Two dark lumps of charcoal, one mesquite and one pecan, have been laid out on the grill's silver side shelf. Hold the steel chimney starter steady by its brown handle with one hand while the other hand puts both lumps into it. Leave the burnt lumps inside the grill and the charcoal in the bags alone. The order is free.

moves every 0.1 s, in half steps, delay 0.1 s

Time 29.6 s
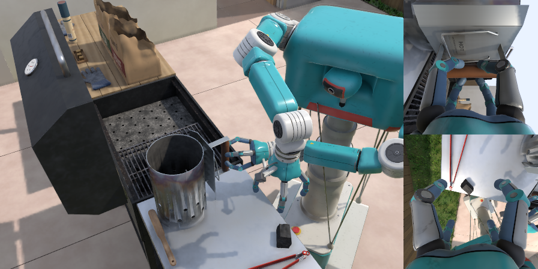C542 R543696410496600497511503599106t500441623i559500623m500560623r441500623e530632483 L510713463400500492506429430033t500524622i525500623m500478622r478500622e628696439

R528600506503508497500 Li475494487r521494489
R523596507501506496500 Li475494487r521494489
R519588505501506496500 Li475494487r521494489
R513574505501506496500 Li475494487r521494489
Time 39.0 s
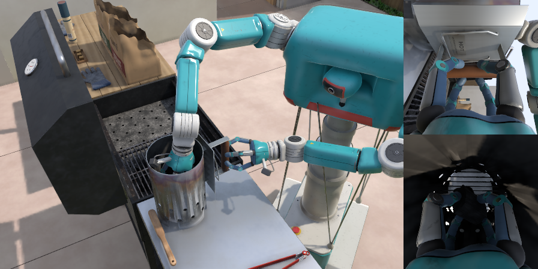C542 R472719442482598489524515596046t500469623i524500623m500528623r474500623e491637514 L510713463400500492506429430033t500525622i525500623m500478622r478500622e628696439

Rm498476490 Li475492487m501522489r520492490
R502498501m498476490 Li475492487m501521489r520492490
R502502501m498476490 Li475492487m501521489r520492490
R499506502m497476490 Li475492487m501522489r520492490
R499508502m497476490 Li475492487m501522489r520492490
R502508501m497476490 Li475492487m501521489r520492490
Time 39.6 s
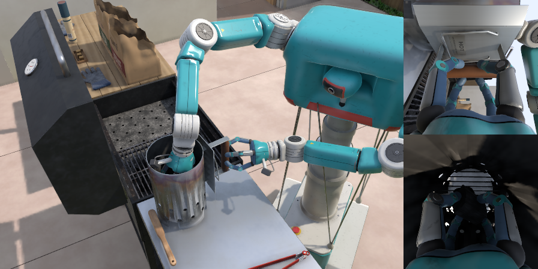C542 R472721442482598489524515596046t500469623i524500623m500528623r474500623e491637514 L510713463400500492506429430033t500525622i525500623m500478622r478500622e628696439

R502508501m497476490 Li475492487m501521489r520492490
R501496503m497476490 Li475492487m501522489r520492490
Rm497477491 Lt500487494i475492487m501522489r520492490
Rm497476491 Li475492487m501521489r520492490
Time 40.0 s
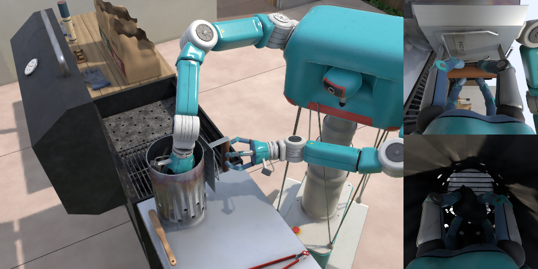C542 R472721442482598489524515596046t500469623i524500623m500528623r474500623e491638514 L510713463400500492506429430033t500525622i525500623m500478622r478500622e628696439

Rm497476490 Li475492487r520492490
Rm497476490 Li475492487m501521489r520492490
Rm497476490 Li475492487m501521489r520492490
R502498501t500510497i486500494m498486495r515500495 Li475492487m501521489r520492490
R502500501t500501500i499500500m500499500r502500500 Li475492487m501522489r520492490
Rt500499500i501500500m500501500r499500500 Li475492487m501522489r520492490
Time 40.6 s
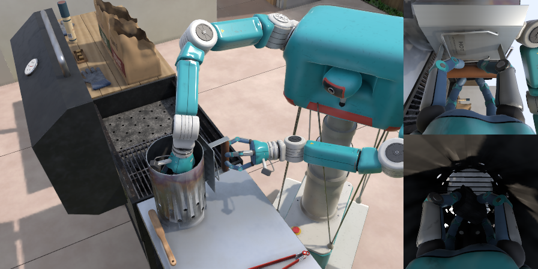C542 R472721442482598489524515596046t500469623i524500623m500528623r473500623e491638514 L510713463400500492506429430033t500524622i525500623m500478622r478500622e628696439

Rt500497500i502500500m500502500r498500500 Li475492487m501522489r520492490
Rt500497500i503500500m500503500r497500500 Li475492487m501521489r520493490
R501500503t500493500i510500500m500508500r490500500 Li475492487r520493490
Rt500485500i522500499m500516500r482500500 Li475492487m501521489r520493490
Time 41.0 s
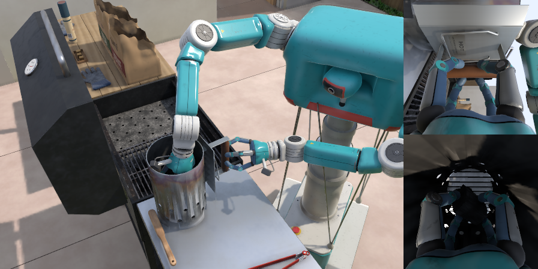C542 R472722442482598489524515596052t500466623i527500623m500531623r471500623e491638514 L510713463400500492506429430033t500524622i525500623m500478622r478500622e628696439

Rt500479500i526500500m500522500r476500500 Li475492487m501521489r520493490
R500488500t500485500 Li475492487m501521489r520493490
R502470501 Li475492487m501521490r520493491
R502450501i504500500 Li475492487m501521489r520493490
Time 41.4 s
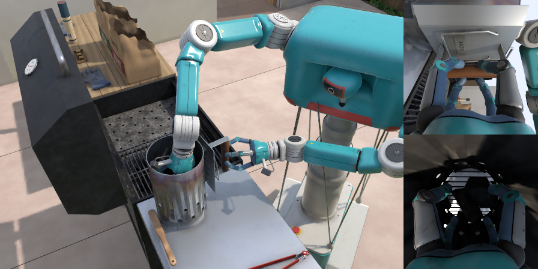C542 R472721442482598489524515596089t500447623i551500623m500550624r450500624e491638514 L510713463400500492506429430033t500524622i525500623m500478622r478500622e628696439

R502434501 Li475492487m501521489r520493490
R499420502 Li475492486m501521489r520493490
R499408502 Li475492487m501521490r520493490
R502402501 Li475492487r520493490
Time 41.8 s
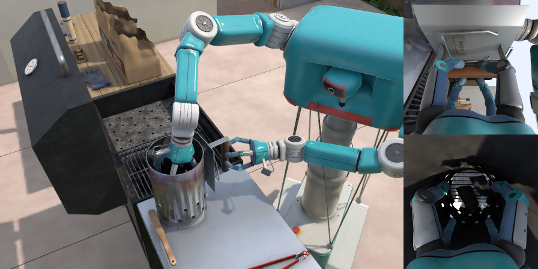C542 R472708442482598489524515596095t500445623i555500623m500554623r446500623e491632517 L510713463400500492506429430033t500524622i525500623m500478622r478500622e628696439

R502398501 Li475492487m501521490r520493490
R503400503 Li475492487m501521489r520493490
R506404507501500498500 Li475492487m501521489r520493490
R510416514e511462517 Li475492487m501521489r520493490
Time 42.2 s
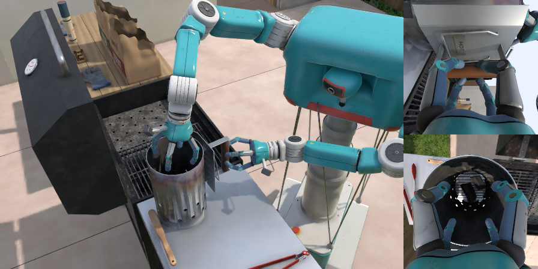C542 R472687442482598489524515596095t500445623i555500623m500554623r446500623e493623520 L510713463400500492506429430033t500524622i525500623m500478622r478500622e628696439

R521436529 Li475492487m501521489r520493490
R528456538 Li475492487m501521490r520493490
R529472541 Li475492487m501521489r520493490
R526484538 Li475492487m501521489r520493490
